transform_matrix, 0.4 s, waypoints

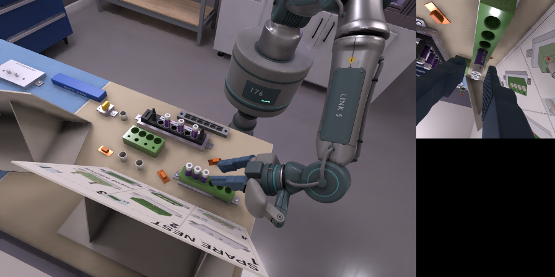R 672 -86 100, -9 -76 -65, 99 -11 -1, 29. Base. Camera 950 -111 605, -61 -5 -79, -26 95 14
matrix: 0.062 0.994 -0.086 0.672 0.643 -0.106 -0.758 -0.086 -0.763 -0.008 -0.646 0.100; gripper: 0.029
base: 0.000 0.000 0.000

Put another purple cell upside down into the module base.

matrix: 0.062 0.995 -0.075 0.667 0.643 -0.097 -0.760 -0.108 -0.763 -0.001 -0.646 0.072
